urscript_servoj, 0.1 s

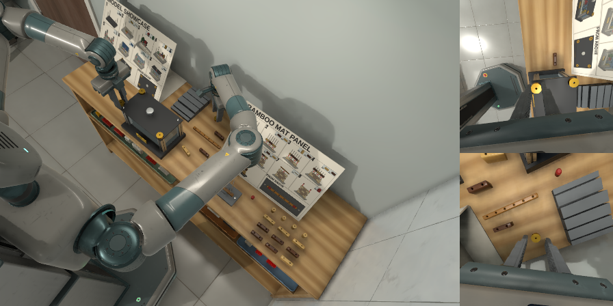R joints 90 21 -100 70 -87 80 -91, 731 -134 42, 0 0 -100, 65 76 0, 44. L joints 105 41 -98 122 -80 85 164, 498 168 169, 0 0 -100, 99 -12 0, 24. Torso joints 629. Base. Camera 73 -467 1141, 42 15 -89, 50 -86 9
servoj([1.5674, 0.3656, -1.7445, 1.2189, -1.5143, 1.4010, -1.5875]) # right
rq_move(167) # right
servoj([1.8341, 0.7100, -1.7121, 2.1362, -1.3892, 1.4910, 2.8596]) # left
rq_move(207) # left
set_torso([0.629])
set_base([0.000, 0.000, 0.0000])

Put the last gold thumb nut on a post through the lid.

servoj([1.5615, 0.3656, -1.7464, 1.2184, -1.5179, 1.3955, -1.5873]) # right
servoj([1.8310, 0.7085, -1.7136, 2.1373, -1.3931, 1.4886, 2.8622]) # left
rq_move(216) # left
set_base([0.000, 0.000, -0.0001])
